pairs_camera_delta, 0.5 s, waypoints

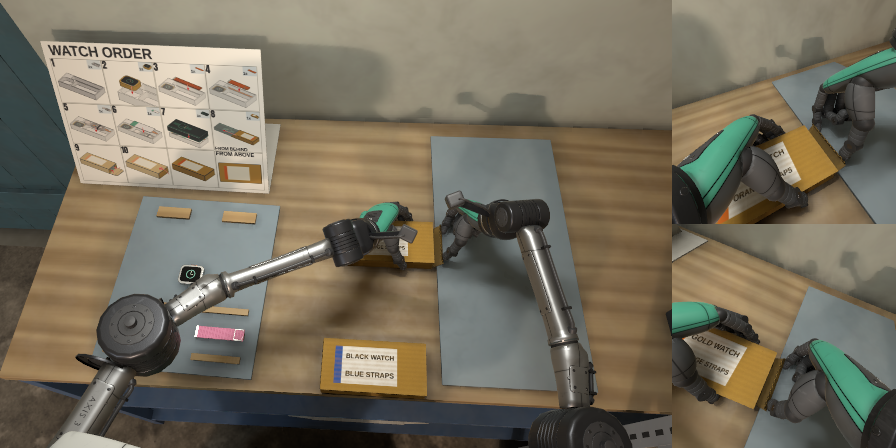R 218 34 968, -33 64 69, 7 -71 70, 33, tips 15 13 124, 15 79 125, 6 43 75, -10 40 66, -21 39 60. L 136 31 975, 49 48 73, -16 87 -46, 85, tips 16 9 124, 21 -92 126, 4 -91 126, -12 -90 122, -28 -95 107. Base. Camera 907, -2 -47 -88

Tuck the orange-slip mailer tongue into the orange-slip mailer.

R: position x=-6 y=+0 z=+2 rotation rx=+3.0 ry=+4.9 rz=+7.7 grip=+1 index index_x=+0 index_y=+1 index_z=+0 middle middle_x=+0 middle_y=+0 middle_z=+0 ring ring_x=+0 ring_y=+0 ring_z=-1 little little_x=+0 little_y=+0 little_z=-1 | L: position x=+1 y=+1 z=+1 rotation rx=-0.4 ry=+0.4 rz=-0.2 grip=-15 thumb thumb_x=-4 thumb_y=-41 thumb_z=+1 index index_x=+0 index_y=+18 index_z=+0 middle middle_x=+1 middle_y=+10 middle_z=-1 ring ring_x=+1 ring_y=+5 ring_z=+0 little little_x=-1 little_y=+3 little_z=+1 | base forward=+0 left=+0 turn_left=+0.0
